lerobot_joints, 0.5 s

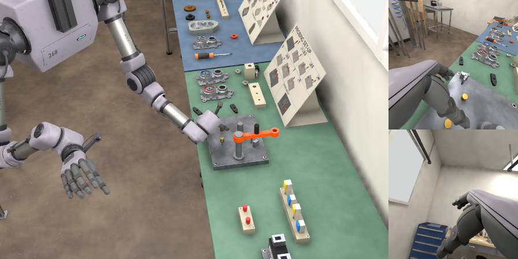R joints 2 25 129 146 50 -109, 569 -331 465, 88 -15 -44, 32 -50 80, 96, tips 15 -12 123, 26 105 124, 5 106 125, -16 106 122, -40 102 103. L joints 18 -3 51 -32 -103 -157, 388 385 72, 12 65 -75, 98 3 19, 96, tips 15 11 123, 26 -104 125, 5 -103 125, -15 -98 123, -38 -92 107. Torso joints 681. Base. Camera 1291 -745 1333, -50 56 -66, 78 62 -7
{"right_j1.pos": 2.1, "right_j2.pos": 25.2, "right_j3.pos": 128.9, "right_j4.pos": 146.2, "right_j5.pos": 50.0, "right_j6.pos": -108.8, "right_grip.pos": 100, "right_thumb_x.pos": 15.0, "right_thumb_y.pos": -12.1, "right_thumb_z.pos": 123.1, "right_index_x.pos": 25.9, "right_index_y.pos": 105.4, "right_index_z.pos": 124.4, "right_middle_x.pos": 5.0, "right_middle_y.pos": 106.3, "right_middle_z.pos": 125.3, "right_ring_x.pos": -16.1, "right_ring_y.pos": 106.2, "right_ring_z.pos": 121.7, "right_little_x.pos": -39.7, "right_little_y.pos": 102.0, "right_little_z.pos": 103.2, "left_j1.pos": 18.4, "left_j2.pos": -2.7, "left_j3.pos": 51.0, "left_j4.pos": -32.4, "left_j5.pos": -103.0, "left_j6.pos": -156.8, "left_grip.pos": 100, "left_thumb_x.pos": 15.2, "left_thumb_y.pos": 11.3, "left_thumb_z.pos": 123.2, "left_index_x.pos": 25.8, "left_index_y.pos": -104.0, "left_index_z.pos": 124.9, "left_middle_x.pos": 5.0, "left_middle_y.pos": -102.6, "left_middle_z.pos": 125.4, "left_ring_x.pos": -15.4, "left_ring_y.pos": -98.3, "left_ring_z.pos": 123.1, "left_little_x.pos": -37.6, "left_little_y.pos": -92.2, "left_little_z.pos": 107.4, "t1.pos": 681.0, "forward.pos": 0.0, "left.pos": 0.0, "turn_left.pos": 0.0}

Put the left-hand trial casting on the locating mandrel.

{"right_j1.pos": 2.1, "right_j2.pos": 25.2, "right_j3.pos": 128.9, "right_j4.pos": 146.2, "right_j5.pos": 50.0, "right_j6.pos": -108.8, "right_grip.pos": 100, "right_thumb_x.pos": 15.0, "right_thumb_y.pos": -12.0, "right_thumb_z.pos": 123.1, "right_index_x.pos": 25.9, "right_index_y.pos": 105.4, "right_index_z.pos": 124.4, "right_middle_x.pos": 5.0, "right_middle_y.pos": 106.3, "right_middle_z.pos": 125.3, "right_ring_x.pos": -16.1, "right_ring_y.pos": 106.2, "right_ring_z.pos": 121.8, "right_little_x.pos": -39.7, "right_little_y.pos": 102.0, "right_little_z.pos": 103.2, "left_j1.pos": 16.3, "left_j2.pos": -2.9, "left_j3.pos": 58.8, "left_j4.pos": -32.1, "left_j5.pos": -103.6, "left_j6.pos": -151.2, "left_grip.pos": 84, "left_thumb_x.pos": 15.3, "left_thumb_y.pos": -1.1, "left_thumb_z.pos": 124.3, "left_index_x.pos": 24.8, "left_index_y.pos": -94.2, "left_index_z.pos": 125.8, "left_middle_x.pos": 5.0, "left_middle_y.pos": -93.0, "left_middle_z.pos": 125.4, "left_ring_x.pos": -15.0, "left_ring_y.pos": -96.1, "left_ring_z.pos": 121.7, "left_little_x.pos": -38.0, "left_little_y.pos": -92.6, "left_little_z.pos": 108.1, "t1.pos": 681.0, "forward.pos": 0.0, "left.pos": 0.0, "turn_left.pos": 0.0}
